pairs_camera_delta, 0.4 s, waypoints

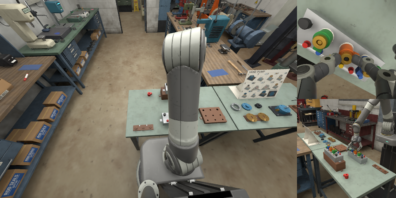R 259 102 844, 0 59 81, 81 -48 35, 19, tips 0 -22 175, 30 99 174, 0 20 177, -30 104 172. Base. Camera 868, 0 -59 -81

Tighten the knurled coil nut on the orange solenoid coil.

position x=+0 y=+0 z=+0 rotation rx=+0.1 ry=+12.4 rz=+16.9 grip=-15 thumb thumb_x=+0 thumb_y=+20 thumb_z=-9 index index_x=+0 index_y=-5 index_z=+2 middle middle_x=+0 middle_y=-32 middle_z=-16 ring ring_x=+0 ring_y=-4 ring_z=+3 | base forward=+0 left=+0 turn_left=+0.0
